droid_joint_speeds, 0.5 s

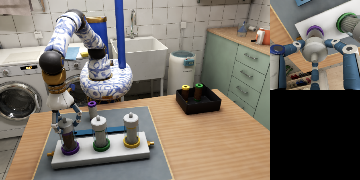R joints 17 44 9 66 -7 70 -47, 624 -117 1029, 0 -1 -100, 77 64 0, 51, tips 0 -34 146, 30 16 146, -29 17 146. Torso joints 582. Base. Camera 1278 70 1507, -88 11 -47, 13 99 -2

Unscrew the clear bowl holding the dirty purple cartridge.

[0.22, 0.05, 0.43, 0.00, -0.33, 0.03, -1.93, 0.74, 0.000, 0.000, 0.000, 0.000, 0.000, 0.000, 0.000, 0.000, 0.000, 0.000, 0.000, 0.000, 0.000]
